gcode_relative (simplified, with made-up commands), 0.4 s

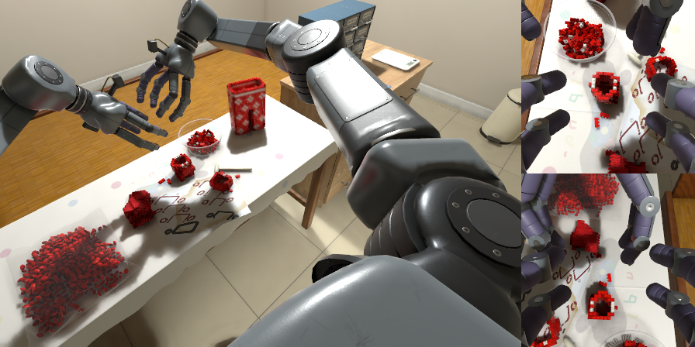R 777 -271 992, -5 70 -71, 100 6 -1, 81, tips 22 -51 176, 22 50 176, -22 50 176, -22 -50 176. L 748 -214 950, 3 -60 -80, -100 -6 1, 81, tips 22 50 176, 22 -50 176, -22 -50 176, -22 50 176. Camera 108 -54 1417, 49 -45 -75, -68 -73 0

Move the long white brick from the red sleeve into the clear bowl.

T1 G91 G1 X2.8 Y2.5 Z-3.7 A0.6 B0.1 C-1.1 S81.8
T2 G91 G1 X1.4 Y-2.5 Z-4.3 A-0.4 B0.1 C-1.3 S81.3
